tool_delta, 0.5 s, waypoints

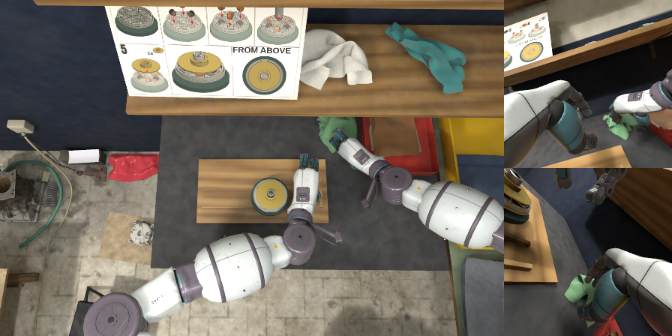R 310 1142 375, 0 87 49, -71 -35 61, 49, tips 22 23 153, 30 92 155, 6 93 154. L 184 1027 256, 27 82 51, 11 50 -86, 42, tips 21 -27 153, 30 -89 154, 6 -89 155. Base. Camera 1209, 0 97 26, 100 0 0

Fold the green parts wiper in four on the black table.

R515514508503504433501t500501500i500500500m500500500 L500500500500500500501t500500500i500500500m500501500 B500500500
